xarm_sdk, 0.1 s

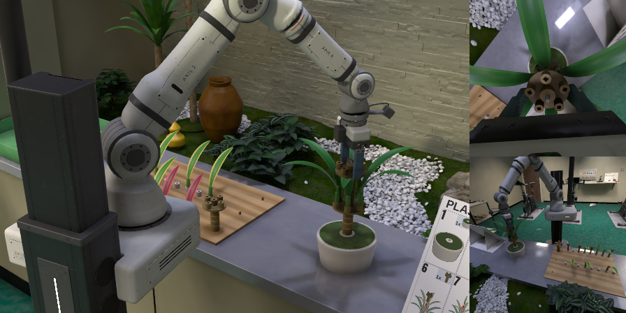R 488 -360 278, 0 1 -100, -77 -64 0, 77. Base. Camera -988 -831 999, 80 44 -41, 47 -88 -2
arm.set_servo_cartesian([487.5, -359.9, 278.4, -179.8, 0.2, -49.9])
arm.set_gripper_position(593)
base.move(0.0, 0.0, 0.0)

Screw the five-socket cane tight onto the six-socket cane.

arm.set_servo_cartesian([487.6, -359.9, 278.3, -180.2, 0.3, -77.9])
arm.set_gripper_position(520)
